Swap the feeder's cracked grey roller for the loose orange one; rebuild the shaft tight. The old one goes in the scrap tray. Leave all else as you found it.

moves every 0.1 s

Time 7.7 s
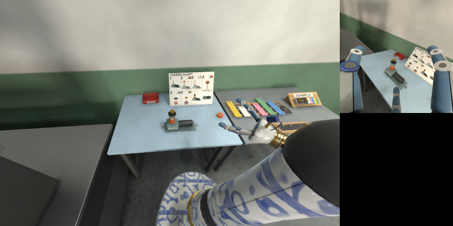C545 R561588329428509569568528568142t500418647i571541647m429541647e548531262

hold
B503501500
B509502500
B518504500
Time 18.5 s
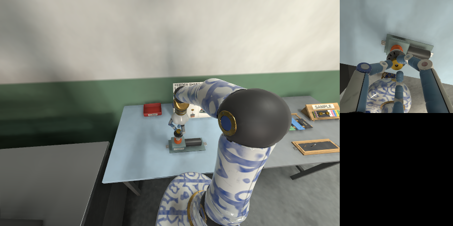C545 R512634350500600500598500482026t500482644i523497643m487517644e532533281

R501488500t500498501i502506502m497499501
R500490500t500496501i499509502m494498501
Rt500495502i499510502m493497502
R500498500t500496502i498509502
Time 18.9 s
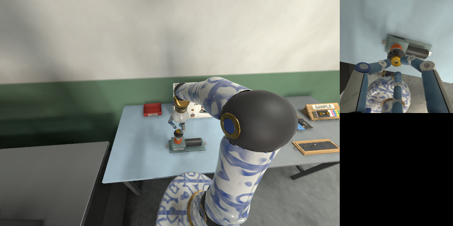C545 R513631349500600500598500482030t500478645i523507646m482514646e532533279

Ri499506501m496498501
Rt500498501i499504501
Rt500496500i502504500m496501500
R500500500500505500500t500493500i505505500m494503500
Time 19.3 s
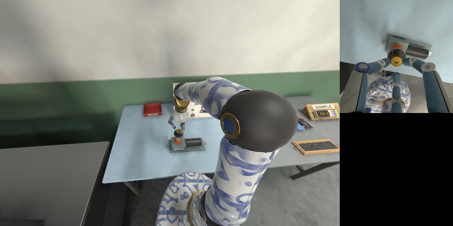C545 R513631349500600500598500481035t500474646i522512647m478513646e532533279

R500500500500510500500i505504500
R500500500500514500500
R500500500500517500500
R500500500500519500500
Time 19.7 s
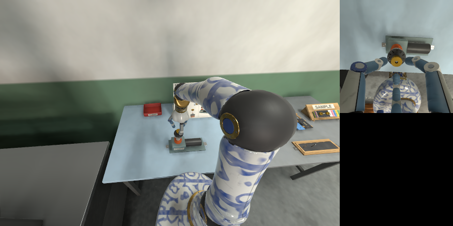C545 R513631350500600500592500460045t500469646i526515647m474515646e532533279

R500500500500520500500
R500500500500520500500
R500500500500519500500
R500500500500519500500
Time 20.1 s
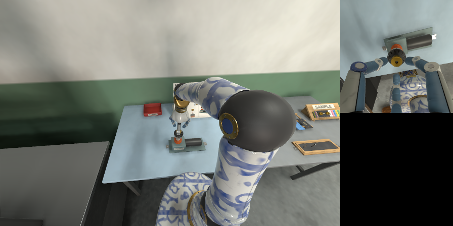C545 R513631350500600500579500439046t500469646i526515647m474515646e532533279

R500500499500519500500
R500500499500519500500
R500500500500518500500
R500500500500515500500
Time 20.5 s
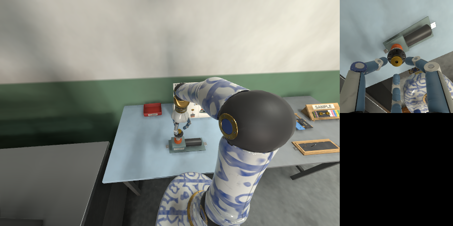C545 R513631349500600500559500420046t500469646i526515647m474515646e532533279

R500500500500510500500
R500499500500505500500
hold
hold
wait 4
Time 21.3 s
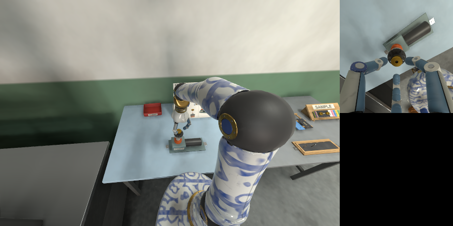C545 R513631349500600500551500414046t500469646i526515647m474515646e531533279

R500507500t500501500i498499500m501499500
R501514500t500505499i493496498m506496498
R501518500t500501500i498499500m501499500
R500516500i501500500
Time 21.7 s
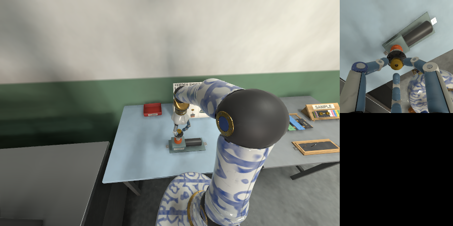C545 R513636349500600500552500414038t500472646i523513646m477513645e531533281

R500510499
hold
hold
hold
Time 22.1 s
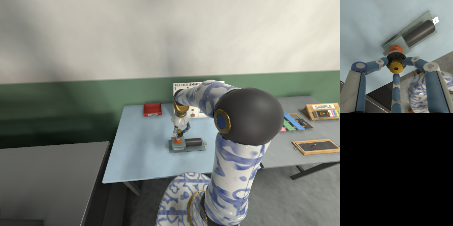C545 R513639349500600500552500414042t500471646i525514646m475514646e531534282

Rt500502500i498499500m502499500
Rt500508500i493496500m506496500
Rt500511500i490494500m510495500
Rt500511500i490494500m510495500
Rt500503499i495498498m504498498
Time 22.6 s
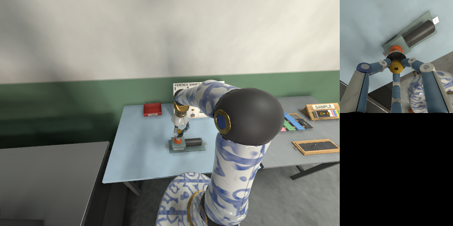C545 R513638349500600500552500414029t500478647i519511647m481511647e531534282

R500500500t500513492i482490489m517490489
Rt500524485i470483477m530482478
Rt500529482i465480472m534480473
Ri466481473
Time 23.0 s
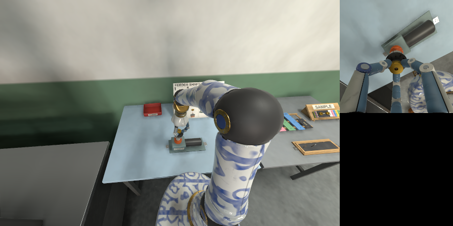C545 R513639349500600500552500414025t500480645i517510646m482510645e531534282

Rt500527484
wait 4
R500497500
hold
hold
R500497500500496500500
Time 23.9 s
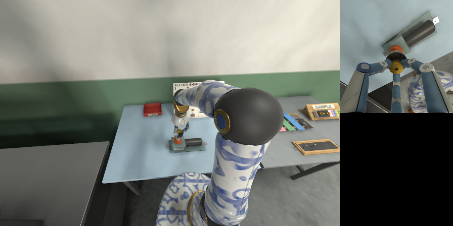C545 R513639349500600500552500415024t500480645i517510646m483510645e531534282

R500497500500491500500
R500497500500487500500
R500497500500485501500i468479474
R500497500500484501500
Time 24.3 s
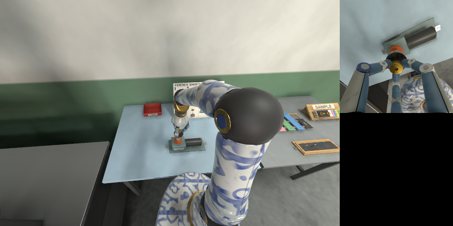C545 R513639349500600500567500426024t500480645i517511645m482510645e531534282

R500497500500483500500
R500497500501483500500
R500497500501482500500
R500497500500481500500
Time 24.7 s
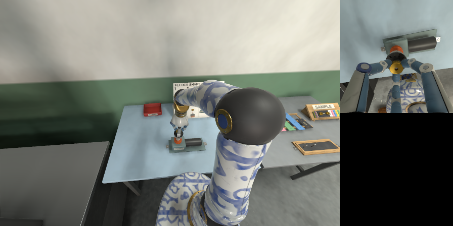C545 R513639349500600500584500446024t500480645i517510645m482510645e531534282

R500497500500480500500
R500497500500480500500
R500497500500479500500
R500497500500478500500
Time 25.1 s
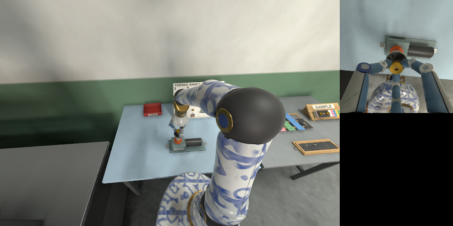C545 R513639349500600500595500469024t500480645i517510645m482510645e532534283

R500497500500479500500
R500497500500487500500
R500497500500495500500
hold
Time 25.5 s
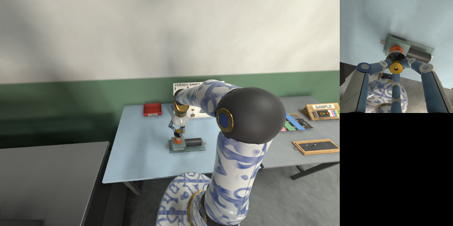C545 R513639349500600500599500489024t500480645i517510645m482510645e532534283

hold
R500497500501486500500t500525486i470479476m532483476
R500497500501471500500t500524486i471480477m531483477
R500497500500458500500t500523487i472480478m531484478
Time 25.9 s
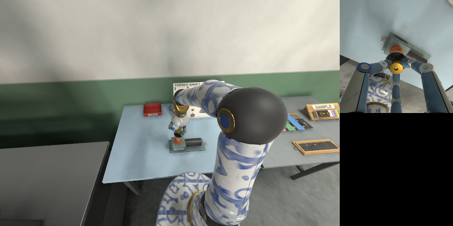C545 R513639349500600500599500516025t500480645i517510645m482510645e532534283

R500497500500450500500i473481479m530484479
R500497500500446500500t500523488m529484480
R500497500500445500500t500522488i473482480m529484480
R500497500500444500500
